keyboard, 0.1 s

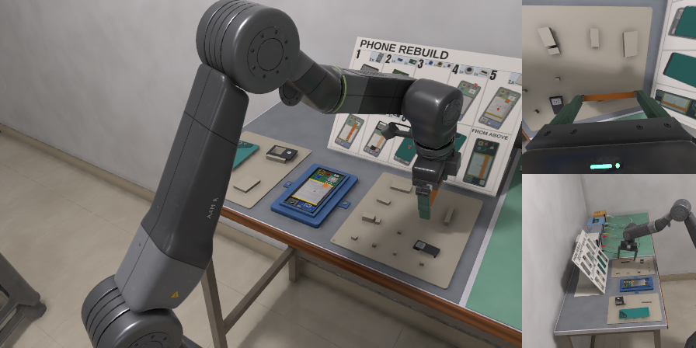R 325 542 688, 22 97 15, 54 -24 81, 102. Base. Camera 602, -3 57 82, 100 6 0

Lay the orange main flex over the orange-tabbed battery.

> a21 r4 w6 i2 l2 x6
